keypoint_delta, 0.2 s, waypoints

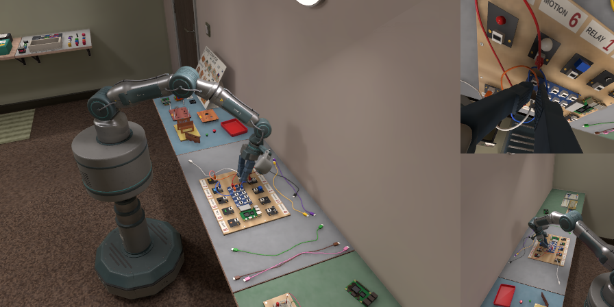R 29 1001 1196, -35 90 -25, 52 -4 -85, 9. Base. Camera 1063, -2 58 81, 100 3 0

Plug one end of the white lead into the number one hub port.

R511508504500499496495499503 B500500500
